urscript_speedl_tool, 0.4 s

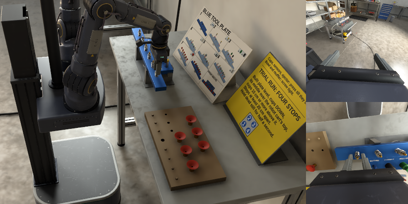R 73 992 1355, 0 100 0, -25 0 97, 27. L -633 805 1795, -75 41 -52, -57 0 82, 110. Base. Camera 1102, 4 66 75, 100 -6 0

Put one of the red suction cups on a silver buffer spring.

speedl(in_tool([-0.034, -0.095, -0.055, -0.01, -0.01, 0.00]), a=5) # right
rq_move(133) # right
speedl(in_tool([0.000, 0.000, 0.000, 0.00, 0.00, 0.00]), a=5) # left
rq_move(0) # left
set_base([0.000, 0.000, 0.000])
